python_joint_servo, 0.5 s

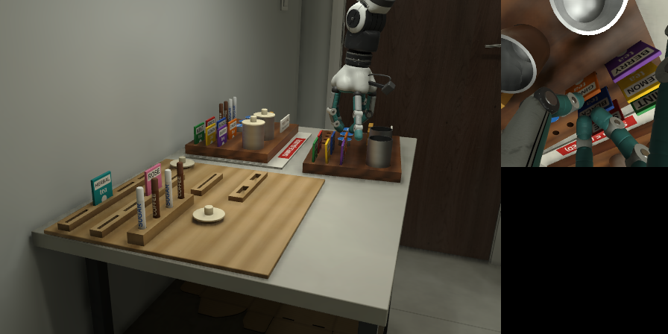R joints 33 32 118 7 25 -44, 469 -251 894, 10 -1 -99, 99 8 10, 14, tips 0 -15 147, 112 -36 130, 9 13 147, -9 12 146, -112 -37 130. Torso joints 731. Base. Camera 292 881 1174, 33 -88 -33, -93 -36 1
arm.servo_j([0.577, 0.564, 2.057, 0.117, 0.434, -0.764])
arm.gripper.move(0.014)
arm.move_thumb(0.000, -0.015, 0.147)
arm.move_index(0.112, -0.036, 0.130)
arm.move_middle(0.009, 0.013, 0.147)
arm.move_ring(-0.009, 0.012, 0.146)
arm.move_little(-0.112, -0.037, 0.130)
torso.move(0.731)
base.move(0.000, 0.000, 0.000)

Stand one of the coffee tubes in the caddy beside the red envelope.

arm.servo_j([0.365, 0.493, 2.069, 0.054, 0.494, -0.457])
arm.gripper.move(0.028)
arm.move_thumb(0.000, -0.021, 0.147)
arm.move_index(0.113, -0.036, 0.129)
arm.move_middle(0.013, 0.017, 0.147)
arm.move_ring(-0.013, 0.018, 0.146)
arm.move_little(-0.113, -0.037, 0.129)
